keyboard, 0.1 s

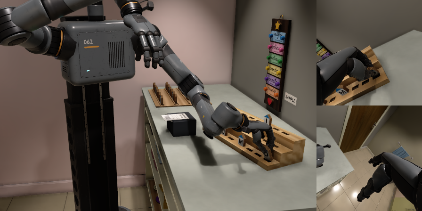R -33 160 947, 0 100 0, 52 0 -85, 96, tips 17 -13 122, 29 106 123, 6 107 125, -18 107 121. L 392 507 1067, 35 93 3, -85 33 -41, 7, tips 16 -36 124, 25 -59 125, 6 -59 125, -14 -43 56. Base. Camera 1400, 0 30 95, 100 1 0

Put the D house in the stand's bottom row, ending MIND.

L> a2 f1 w1 x7
